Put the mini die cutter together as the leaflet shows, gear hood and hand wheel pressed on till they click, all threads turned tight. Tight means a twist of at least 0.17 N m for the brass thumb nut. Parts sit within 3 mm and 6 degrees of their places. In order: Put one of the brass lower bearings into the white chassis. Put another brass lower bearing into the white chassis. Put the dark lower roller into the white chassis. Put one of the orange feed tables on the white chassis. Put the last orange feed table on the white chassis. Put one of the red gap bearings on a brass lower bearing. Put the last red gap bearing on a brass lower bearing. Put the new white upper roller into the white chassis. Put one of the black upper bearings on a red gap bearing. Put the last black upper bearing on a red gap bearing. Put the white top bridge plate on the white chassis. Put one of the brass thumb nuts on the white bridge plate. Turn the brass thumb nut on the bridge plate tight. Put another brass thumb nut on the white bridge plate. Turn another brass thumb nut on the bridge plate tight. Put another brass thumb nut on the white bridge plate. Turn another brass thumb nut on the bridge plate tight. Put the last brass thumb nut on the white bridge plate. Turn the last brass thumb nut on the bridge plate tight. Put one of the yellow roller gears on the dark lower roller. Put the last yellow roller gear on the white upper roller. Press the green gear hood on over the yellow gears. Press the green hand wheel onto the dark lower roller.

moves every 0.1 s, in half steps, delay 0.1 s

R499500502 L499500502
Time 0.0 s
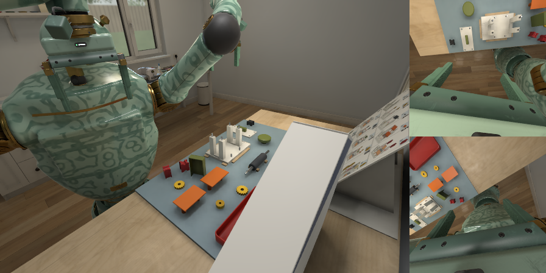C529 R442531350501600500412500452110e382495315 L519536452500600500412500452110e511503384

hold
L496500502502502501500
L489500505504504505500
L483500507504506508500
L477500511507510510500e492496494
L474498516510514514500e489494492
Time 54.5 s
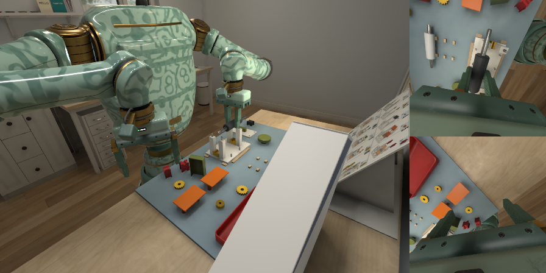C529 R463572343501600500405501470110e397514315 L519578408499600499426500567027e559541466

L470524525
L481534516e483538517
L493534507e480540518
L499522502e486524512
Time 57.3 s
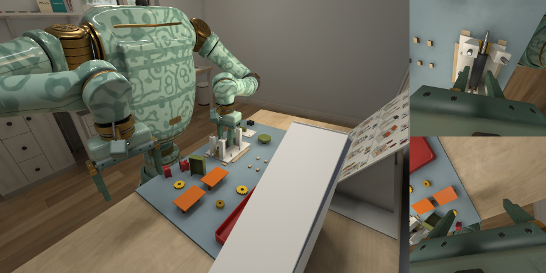C529 R455574330500600500423500437110e385514318 L514596412499600501426499567037e550558473

R483502476500476500500 L493416473500472500500e535430437
R494500491 L490428463500464500504
L488454465500464500500
L491480469500470500504
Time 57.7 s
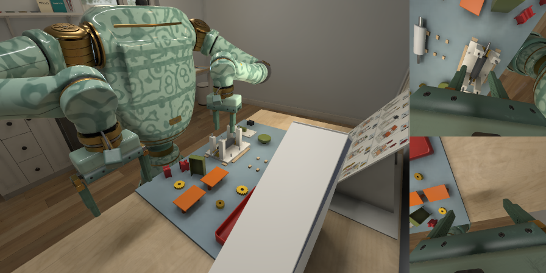C529 R452575325500600501433501426110e380513320 L512581406500600500413500550049e557544461

L493494473500472500500
L491498471499470502508
L488498462499462502500e487496466
L486502451500452500511e481496457
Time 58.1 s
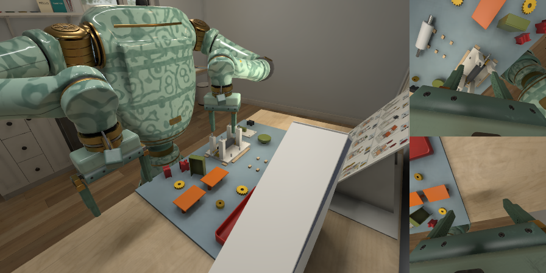C529 R452575325500600500433500426110e380513320 L510579399499600501404499529061e557539454

L483508434498436499500e475494445
L480516422498424499512e468494438
L476522416498418499500e459498436
L477526415498416499511e454502440
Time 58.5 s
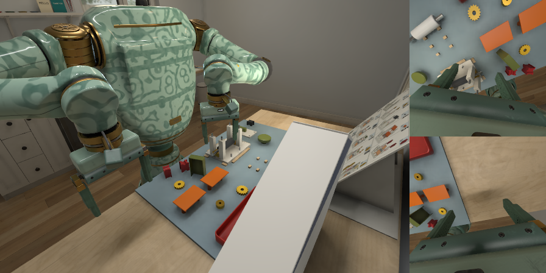C529 R452575325500600500433500426110e380513320 L507582385500600501402500482084e552538443

L478538418496418499500
R499500502 L479548426496426499503
L484554447497448500500
L492550470498470499500
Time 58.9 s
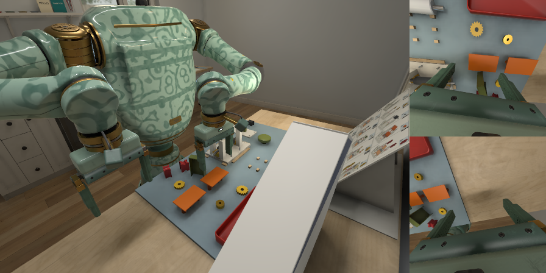C529 R452575325500600500433500426110e380513320 L502590369500600501426501433098e541539431

L497532488498486499500
hold
hold
hold
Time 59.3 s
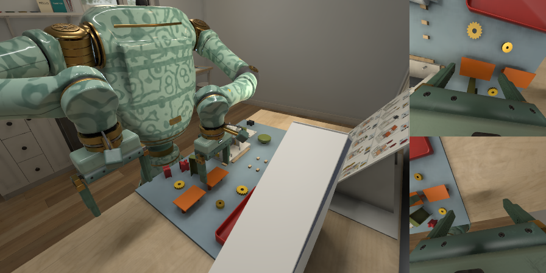C529 R452575325500600500433500426110e380513320 L501596366500600501433501426098e537542429

L500518503497502500500
L500534503
L500540503
L499534502
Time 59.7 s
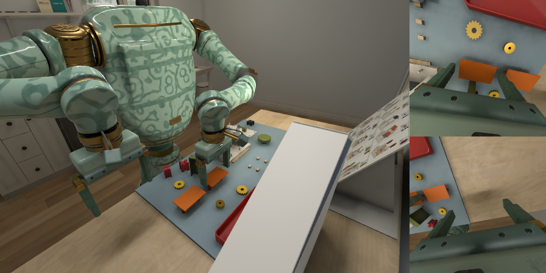C529 R452575325500600500433500426110e380513320 L501600366500600500432500426098e536545430

L499520502
L502506501
hold
hold
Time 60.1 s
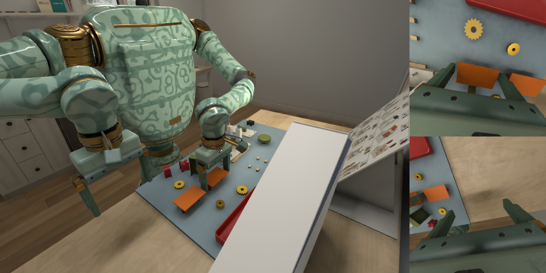C529 R452575325500600500433500426110e380513320 L501604366500600500432500426098e535547431

L499500502500500500460
L499500502500500500460
L500500500500500500460
L500498500500500500490
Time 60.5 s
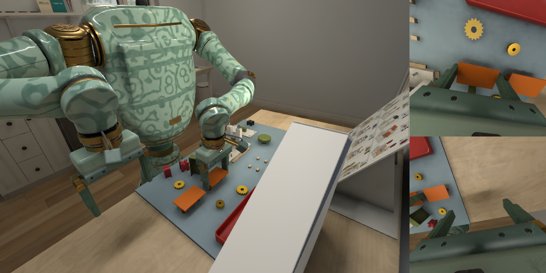C529 R452575325500600500433500426110e380513320 L501604366500600500432500426083e535547431

L500498500500500500490
L499500502500500500490
hold
hold
L500498500
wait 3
L500476500
L500452500
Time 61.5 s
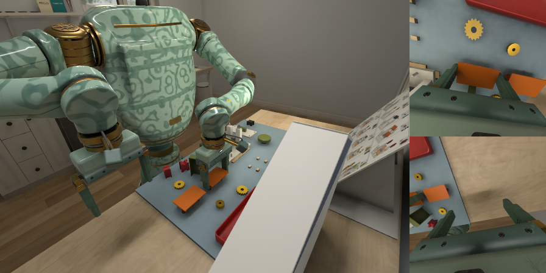C529 R452575325500600500433500426110e380513320 L501604366500600500432500426083e535547431

L500434503
L503428510e524466497
L518432530
L530442554499500502500
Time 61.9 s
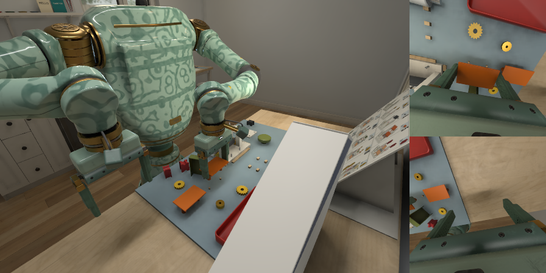C529 R452575325500600501433500426110e380513320 L502592367500600499432499426083e539541430

L542452572
L547458583
L549462587503500502500e559474572
L548464584e554476576
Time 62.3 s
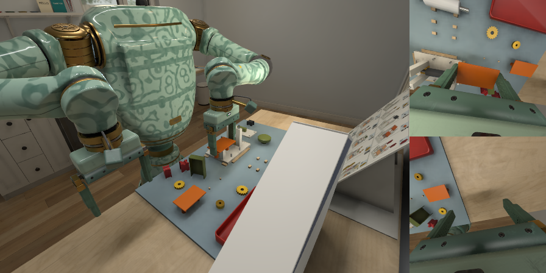C529 R452575325500600501433500426110e380513320 L510581380499600498432498427083e552534440

L544468576e545476571
L538474567e535478564
L529484553
L522498538
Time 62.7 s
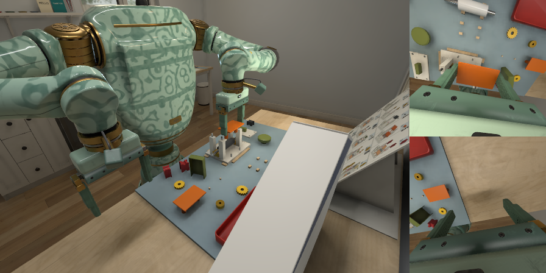C529 R452575325500600501433500426110e380513320 L518575394499600498432498427083e561530455

L518518530
L515534528
L509546519
L504550508
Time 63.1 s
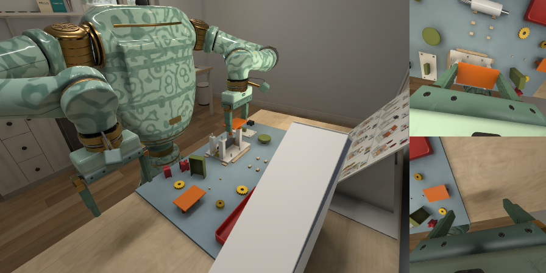C529 R452575325500600501433500426110e380513320 L523578403499600499432499427083e563531463

L502548501e485542514
L499540502
L499524502
hold
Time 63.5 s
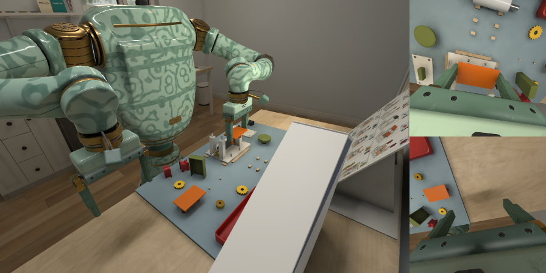C529 R452575325500600501433500426110e380513320 L524586404498600500432499426083e561539467

L500500500
hold
L500502500
L499510502
L497522500
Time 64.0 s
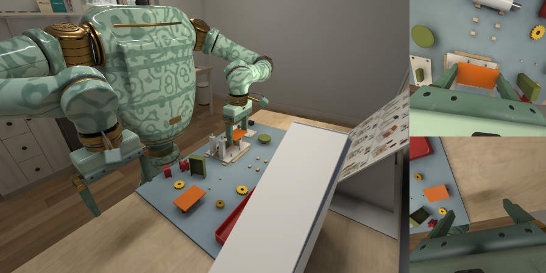C529 R452575325500600500433500426110e380513320 L524589404499600499432498426083e560540467

L497528500
L500528500
L499526502
L499522502
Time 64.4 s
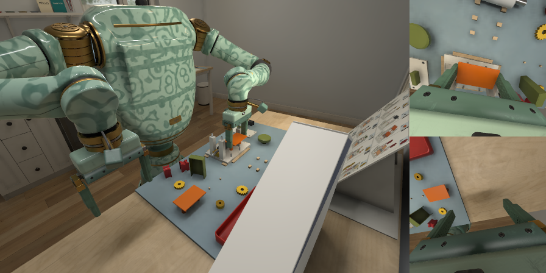C529 R452575325500600500433500426110e380513320 L523594404499600499432499426083e559543468

L500518500
L500512500501500498500
L500506500
hold
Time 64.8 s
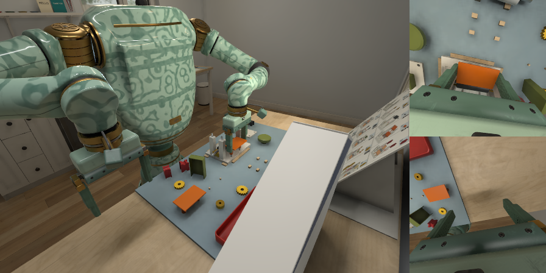C529 R452575325500600500433500426110e380513320 L523598404499600500432499426083e557546468

hold
hold
L499506502
L499514502
L499516502
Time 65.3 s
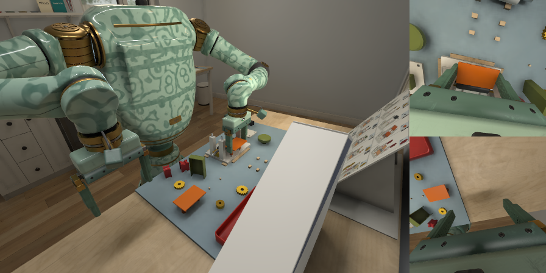C529 R452575325500600500433500426110e380513320 L523599404499600500432499426083e557546468

L500512500
hold
hold
hold
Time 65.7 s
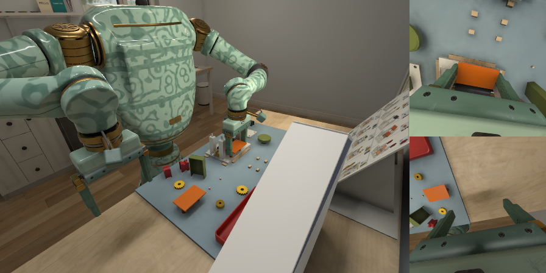C529 R452575325500600500433500426110e380513320 L523601404499600500432500426083e556547469

R519510511 L500502500499500502510
R540520526500500500495 L500498500
R562532540 L500474500
R575538546500500500497 L500446500e516474492
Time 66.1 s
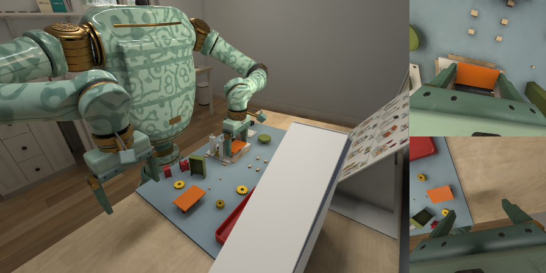C529 R457578328500600500433500426105e385515319 L523601404499600500432499426093e556548469

R580542550 L500426500e522460486
R582542551500500500496 L502420504e525448486
R580542553 L513422517e528444503
R577542550 L528434533
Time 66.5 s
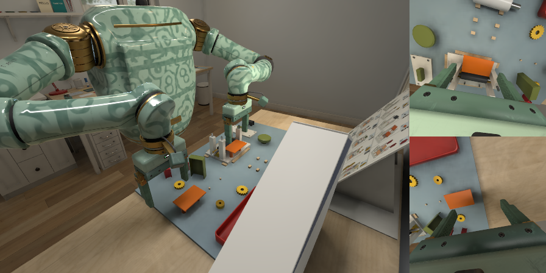C529 R474587338499600501433500426098e404523316 L524586404499600499432499427093e561540467

R556544538 L550458558500500500500
R535540523 L566478577
R515526510 L573490587e506482615
L573490587e497482614
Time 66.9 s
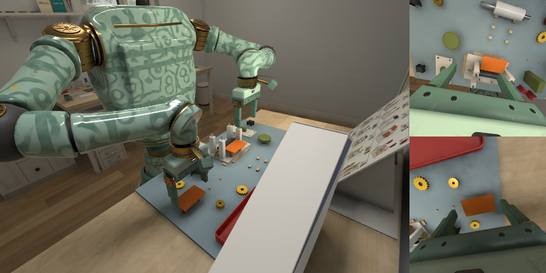C529 R485596345499600500433500426098e419530318 L535578417499600499432498427093e566531480

L574492585e490476611
L576492586503500500500e483470606
L576492586
L571492583
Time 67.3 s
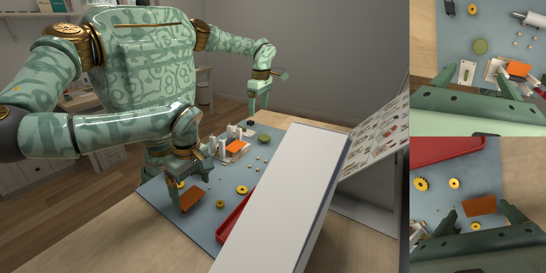C529 R485596345499600500433500426098e419531318 L551576435499600500432499427093e564526504

L558492566
L542494548
L521496525
L507498510
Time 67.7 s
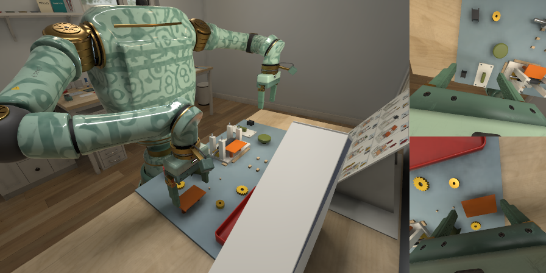C529 R485596345499600500433500426098e419531318 L561575446499600500432499427093e559519519

hold
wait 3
L498500499
hold
hold
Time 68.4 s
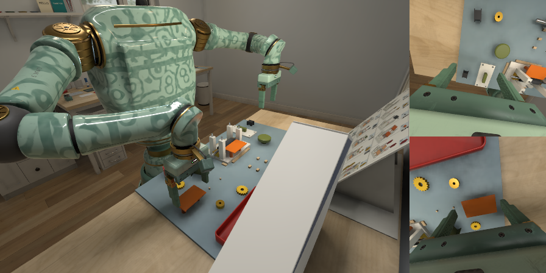C529 R485596345499600500433500426098e419531318 L562575447499600500432499427093e559519520

hold
R496516499
R493534500
R493540500500500497500
